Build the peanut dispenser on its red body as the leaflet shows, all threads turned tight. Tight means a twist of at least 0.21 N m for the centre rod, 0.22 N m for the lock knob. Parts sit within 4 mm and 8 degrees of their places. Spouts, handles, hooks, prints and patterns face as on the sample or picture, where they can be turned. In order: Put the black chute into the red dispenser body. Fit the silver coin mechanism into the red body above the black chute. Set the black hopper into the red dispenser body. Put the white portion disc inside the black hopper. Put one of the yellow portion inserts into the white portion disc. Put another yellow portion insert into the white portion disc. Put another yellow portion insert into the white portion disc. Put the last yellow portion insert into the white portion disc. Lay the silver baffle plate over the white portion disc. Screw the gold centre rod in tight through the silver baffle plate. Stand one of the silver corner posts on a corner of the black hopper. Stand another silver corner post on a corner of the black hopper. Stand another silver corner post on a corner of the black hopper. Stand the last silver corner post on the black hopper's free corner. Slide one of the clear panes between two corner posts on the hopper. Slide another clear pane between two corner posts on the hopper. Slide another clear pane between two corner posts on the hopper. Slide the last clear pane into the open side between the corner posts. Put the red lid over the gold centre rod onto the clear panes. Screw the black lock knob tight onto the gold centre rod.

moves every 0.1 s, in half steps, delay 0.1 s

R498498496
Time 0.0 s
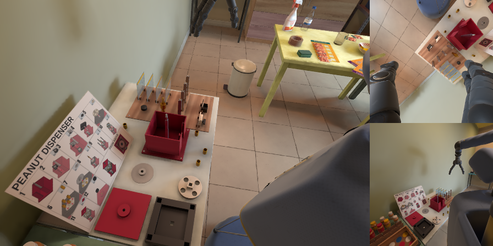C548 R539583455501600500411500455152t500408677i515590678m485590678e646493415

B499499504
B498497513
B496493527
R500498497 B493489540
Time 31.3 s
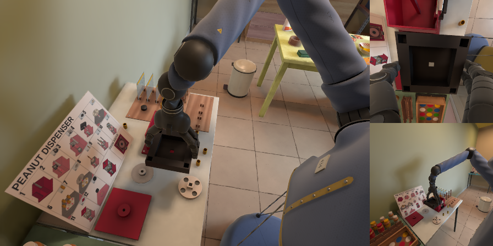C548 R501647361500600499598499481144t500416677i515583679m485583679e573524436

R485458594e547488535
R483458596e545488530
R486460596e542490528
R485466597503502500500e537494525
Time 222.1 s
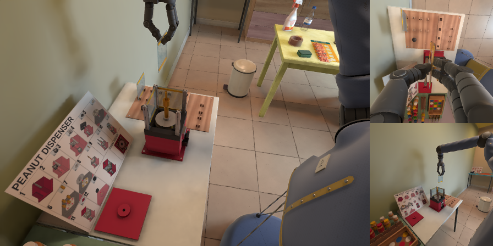C548 R491588434505600495598494481000t500489677i515511678m485510678e602499428

R551504400
R552504398496500499500
R551504400
R546506404
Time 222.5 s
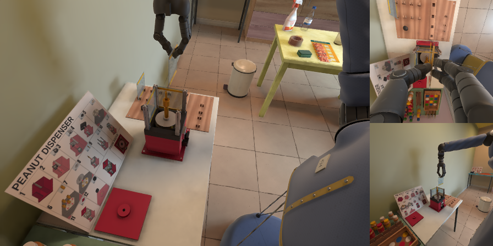C548 R501589416505600494598494481000t500489677i515511678m485510678e609498431

R541510416497500497500
R530518441
R515526465
R506530484
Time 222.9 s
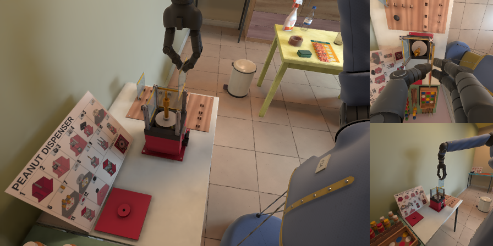C548 R508592401506600494598493481000t500489677i515511678m485510678e613498435

R501526496497500500500e495516520
R500514497
hold
hold
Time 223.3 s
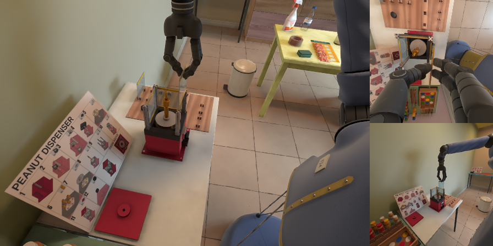C548 R509597400506600492598492481000t500489677i515511678m485510678e613501439

hold
hold
hold
hold
R503500497
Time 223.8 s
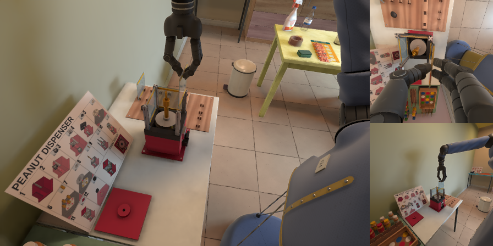C548 R509597400506599492598492481000t500489677i515511678m485510678e613501439

R503504500500496503500
R503506503499494504500
R504506501500496503500
R503506500
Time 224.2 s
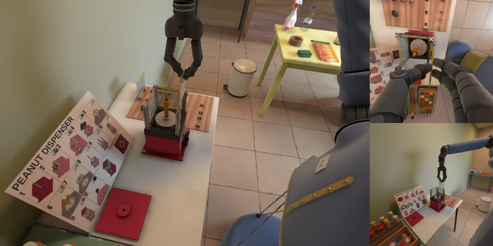C548 R509598401505600492598494483000t500489677i515511678m485510678e614502441

R501506499
R501506499
R501506499
R500506497
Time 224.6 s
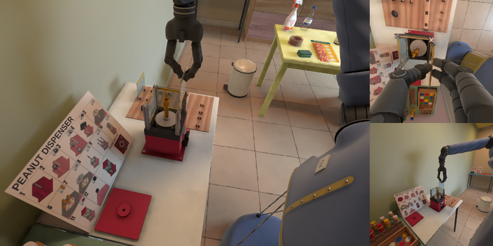C548 R509600401505600492598494484000t500489677i515511678m485510678e614503442

R500508492503500500500
R501508490506500500500
R500504492
hold
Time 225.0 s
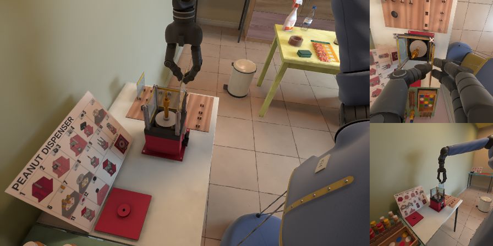C548 R509602400505600495598494484000t500489677i515511678m485510678e612503442

hold
hold
hold
R500512492504500498500
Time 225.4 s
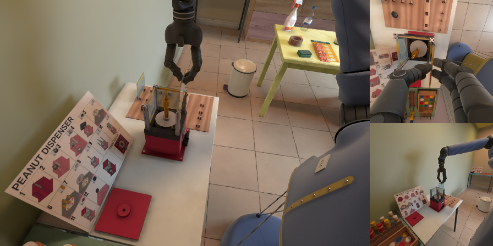C548 R509602400505600495598494483000t500489677i515511678m485510678e612503441

R499530486508500497500
R498552487507500498500
R500564492506500503500e481524521
R504572498503500511500e498530541
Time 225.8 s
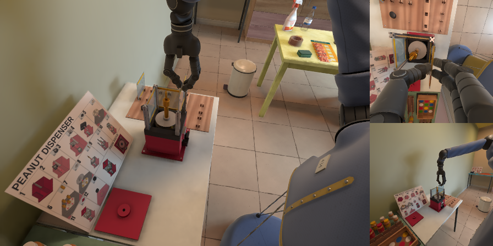C548 R508611399506600499598494483000t500489677i515511678m485510678e608504441

R507572498504500520500
R506564497504500522500
R504556496504500522500
R503536494502500515500
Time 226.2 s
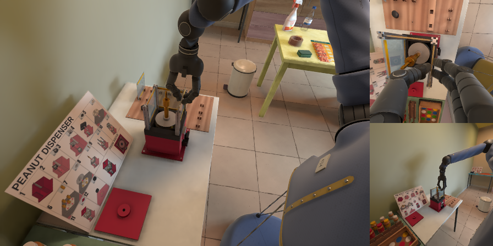C548 R509626399493600502598507483000t500489677i515511678m485510678e609511450

R503520494
R501508496
hold
hold
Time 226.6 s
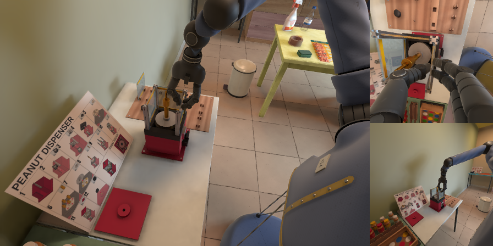C548 R509631399488599503598512483000t500489677i515511678m485510678e609514454

Rt500504498i500497499m500496498
R500498497500502500500t500501500i500499500m500499500
R500496497t500499500i500502500m500502500
R501492499500502500500t500498500i500503500m500503500
R501478499500500500500t500496500i500504500m500504500
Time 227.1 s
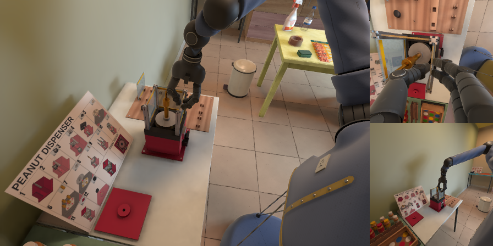C548 R509630399489599503598512482001t500487677i515512678m485511679e609514454

R499460501500498500500t500492499i500508500m500508500e515484489
R483452525t500491499m500509500
R466452553500498497500m500507500
R450464576500500497500t500497500
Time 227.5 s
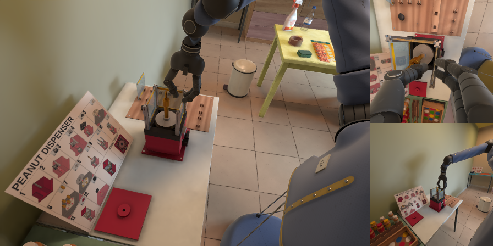C548 R507623403489599502598512483017t500480676i515519678m485519678e612511452

R443480586501502496500m500501500e480506495
R442490588501502496500e471508493
R442492588e466514496
R443496586501500499500e455534513
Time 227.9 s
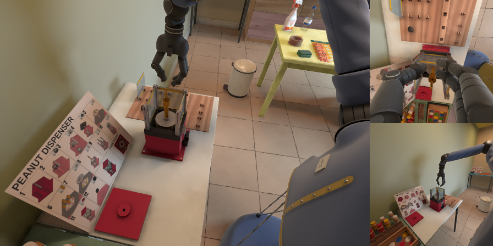C548 R493619424492600501598508482020t500478677i515520678m485521678e607513451

R443498589500500497500e448538512
R443500589501502496500
R442498588503502497500
R443504583503502497500
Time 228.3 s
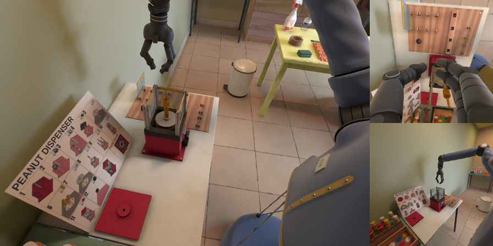C548 R482619441495600500598504482020t500478677i515520678m485521678e599518452

R445514585
R446532583501500499500
R449546580501502496500
R454560569
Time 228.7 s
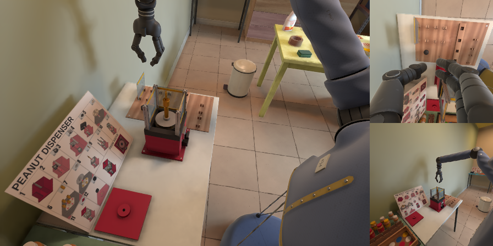C548 R470624460498600499598502481020t500478677i515520678m485521678e586524449

R456570563503500497500
R460576558503500497500e431580505
R462580557501502499500e429588506
R464580554501502499500
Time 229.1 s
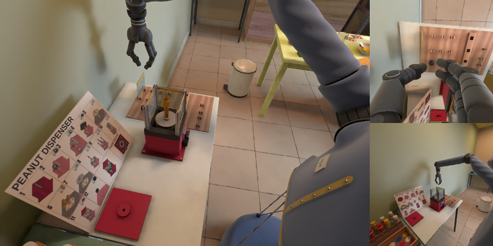C548 R460642476502600499598498480020t500478677i515520678m485521678e568541448

R467572548501500499500
R475562534501500499500
R485550519
R495538506
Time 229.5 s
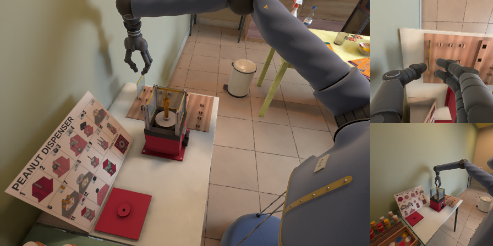C548 R454655484503600499598496480020t500478677i515520678m485521678e559551446

R500526500
R500512497
hold
hold
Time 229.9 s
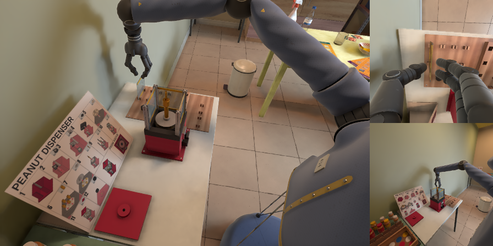C548 R454660485503600499598497480020t500478677i515520678m485521678e558555448

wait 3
R503498497
R504498498
hold
hold
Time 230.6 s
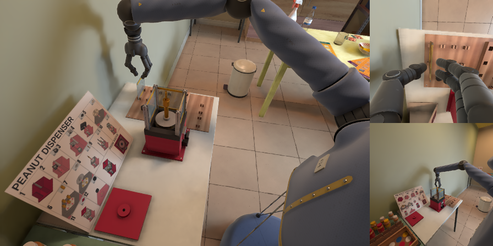C548 R454660484503600499598497480020t500478677i515520678m485521678e559555448

hold
R500512497t500505500i500495500m500494500e483528501
R498526496e478544507
R500534497t500505500i500495500m500494500
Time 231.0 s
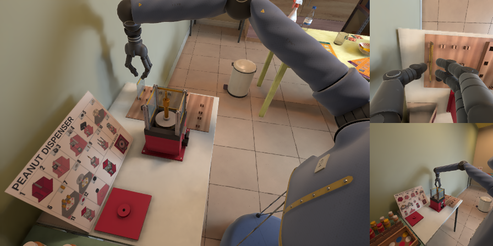C548 R454663484503600499598497480013t500481677i515517678m485517679e558559449

R500526497t500505500i500495500m500494500
R501512496t500505500i500495500m500494500
Rt500505500i500495500m500494500
Rt500505500i500495500m500494499
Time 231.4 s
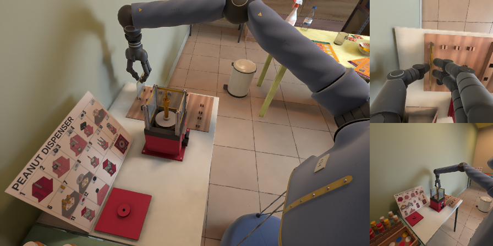C548 R453667484503600499598497480003t500486677i515513678m485511679e558561451

Rt500505500i500495500
Rt500502498i500499499m500497498
Rt500505497i500497498m500495498
Rt500508496i500495497m500493497
Rt500508497
R503494497
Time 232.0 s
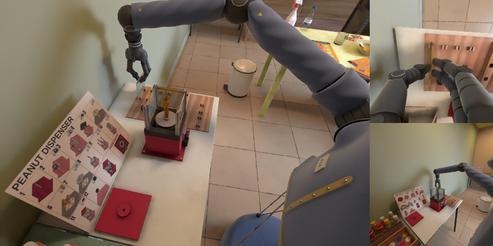C548 R453667484503600499598497480000t500488676i515510678m485509678e558561451

R503480497
R503462497
R507444490501494499500
R513432480501488499500
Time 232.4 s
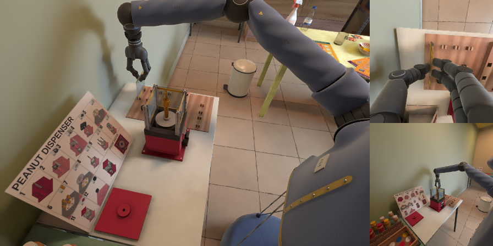C548 R454662484503600499598497480000t500488676i515510678m485509678e559557449

R521418465501480499500
R532410456500472497500
R534404450499466499500
R534404450499466499500
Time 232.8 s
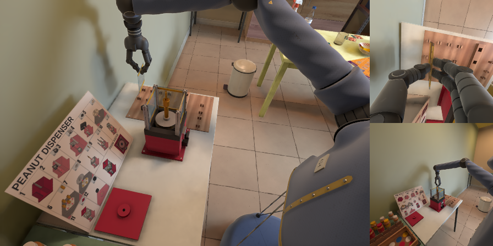C548 R457648478504600500600497494000t500488676i515510678m485509678e563546447

R534408450500468497500
R533408449500468497500
R532406450500466497500
R533406452498466496500
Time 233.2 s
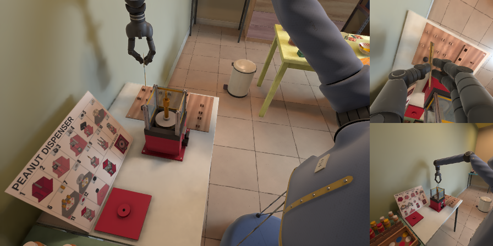C548 R464628468504600501598496519000t500488676i515510678m485509678e572530442

R534406450498468496500
R534408450500468497500
R533408446500466497500
R534410442498466496500
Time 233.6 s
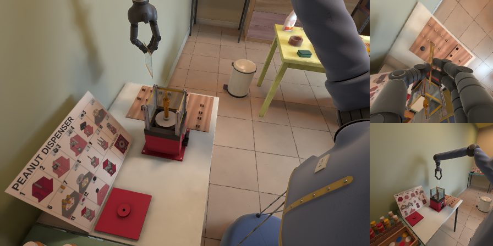C548 R472606457505600503589494546000t500488676i515510678m485509678e581512429

R532422432498464496500
R530436419498462496500
R530454405498464496500
R528472398498464496500
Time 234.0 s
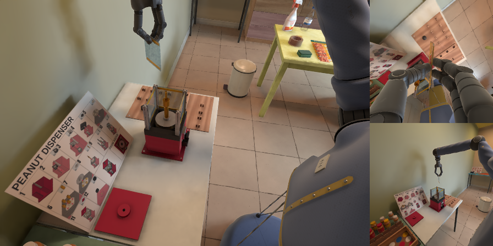C548 R478592444506600503575493566000t500488676i515510678m485509678e586504420

R523486394498464496500
R522494393498466496500
R522498390497468497500
R522500390497468497500
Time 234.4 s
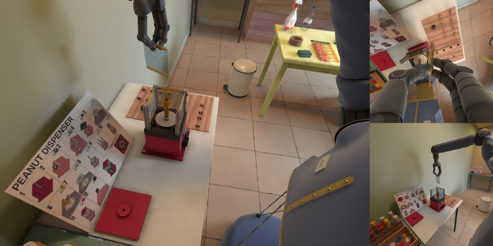C548 R484588423508600505555492583000t500488676i515510678m485509678e592497413

R522500393497468497500
R519502393497468497500
R514506402497470497500
R509512416497474497500
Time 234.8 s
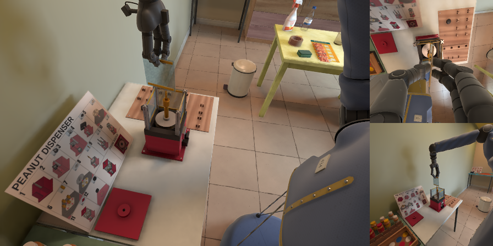C548 R488589400509599506533492594000t500488676i515510678m485509678e596493407

R504522445499484499500
R503530470499492499500
R502530489
R500522494
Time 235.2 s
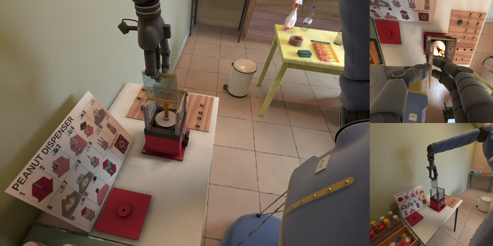C548 R489594387509599507520492598000t500488676i515510678m485509678e594493406

R501512496
hold
hold
hold
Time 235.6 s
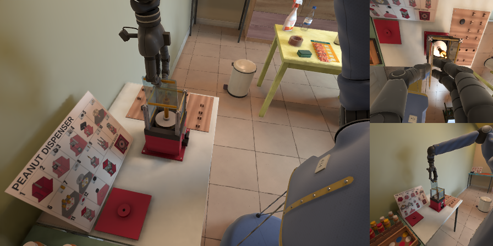C548 R489598387509599506520492598000t500488676i515510678m485509678e593494408

hold
hold
hold
R500498497500498500500
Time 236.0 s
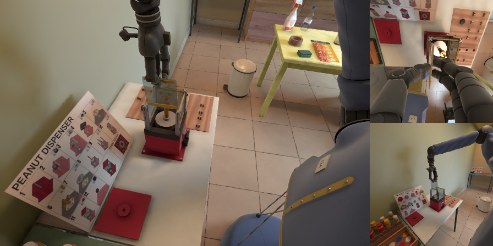C548 R489598387509599506520492598000t500488676i515510678m485509678e593494408

R497502500500496500500
R496504502501496501500
R497506500
R498506496
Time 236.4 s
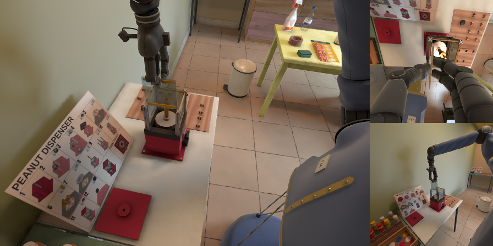C548 R489598388509599506518492598000t500488676i515510678m485509678e593495408

R498506496
R500506497
R500506497
R503506497
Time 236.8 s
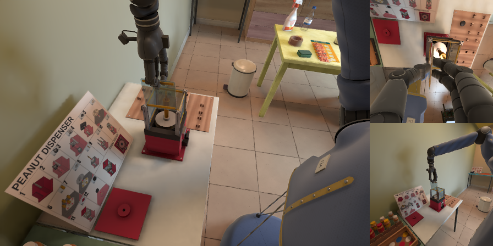C548 R488600388509599506518492598000t500488676i515510678m485509678e592495409

R506508497500500503500
R507506495500500506500
R506502497
hold
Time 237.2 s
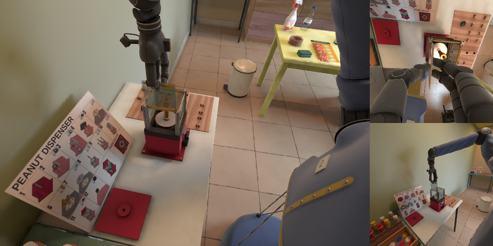C548 R489602388507600506518492598000t500488676i515510678m485509678e593496412

hold
hold
R501498496
hold
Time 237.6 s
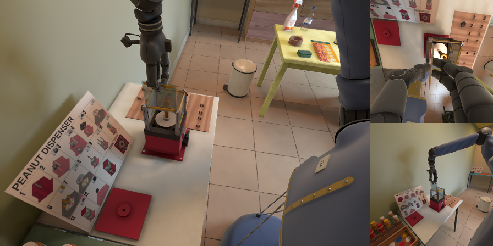C548 R489603387506600506518493598000t500488676i515510678m485509678e593496413

R501498496
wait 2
R507514495502500504500
R511532494502500510500
R511550497502498510500
R508564497
